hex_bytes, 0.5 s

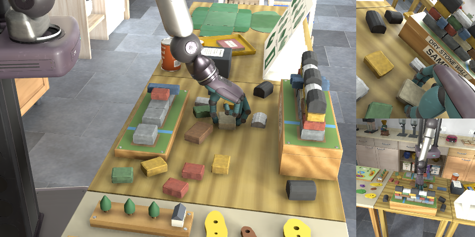R 134 612 1073, 0 100 0, 100 0 -5, 44, tips 15 16 125, 24 75 125, 6 74 126, -10 40 66, -21 40 59. Base. Camera 627, 0 49 87, 100 0 0

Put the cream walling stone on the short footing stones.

7F96C45998057FD84BBD78169517997E77437D17FA7487B88028027B77FB8017CA800800800
